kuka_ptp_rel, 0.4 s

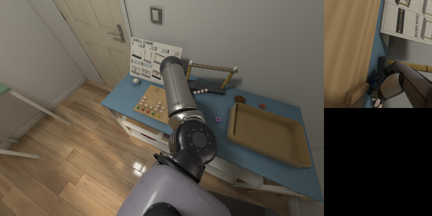R joints 101 45 -31 88 21 33 -30, 235 -645 815, -42 -47 -77, 71 -70 4, 17, tips 13 19 105, 13 60 106, 6 37 62, -8 34 55. Torso joints 832. Base. Head -55 58. Camera 90 -59 1490, 30 -43 -85, -82 -57 0

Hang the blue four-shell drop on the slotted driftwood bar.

PTP_REL {A1 -0.15, A2 0.08, A3 0.10, A4 -0.11, A5 -0.04, A6 0.01, A7 0.03}
GRIP(11.7)
SET_thumb({thumb_x -0.3, thumb_y 5.1, thumb_z 0.0})
SET_index({index_x 0.1, index_y -6.9, index_z 0.0})
